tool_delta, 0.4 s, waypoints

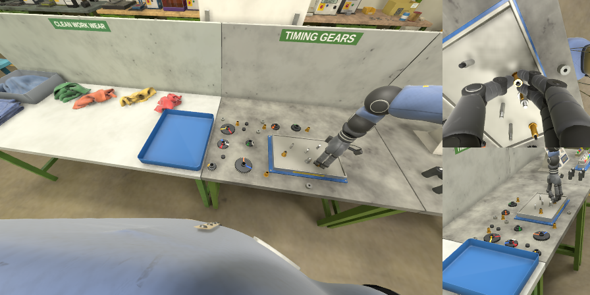R 502 652 382, -5 100 -5, -65 -6 -76, 4, tips 0 -15 176, 15 11 178, -15 12 178. Base. Camera 706, 0 81 59, 100 1 0

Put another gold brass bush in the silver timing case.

R500500500500500500507t500495500i500508500m500507500 B500500500
